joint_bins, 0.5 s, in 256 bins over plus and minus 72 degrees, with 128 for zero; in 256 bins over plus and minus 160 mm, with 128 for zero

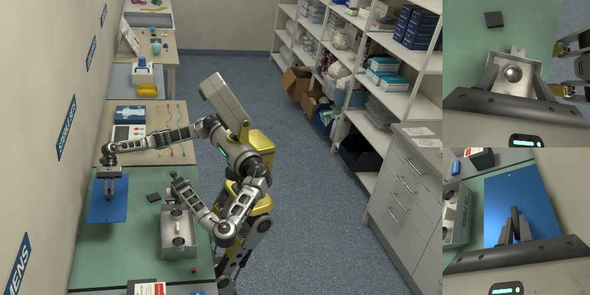R joints 57 32 -41 68 -88 73 -55, 595 -144 151, 23 73 -64, 95 -31 0, 14. L joints 68 36 -76 119 -90 71 -30, 324 -2 134, -16 -51 -85, -95 30 -1, 70. Torso joints 407. Base. Camera 858 1314 1348, -41 -73 -54, -89 44 8

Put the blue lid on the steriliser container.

127 129 128 130 128 128 129 0 128 129 128 129 128 128 129 163 128 114 128 131
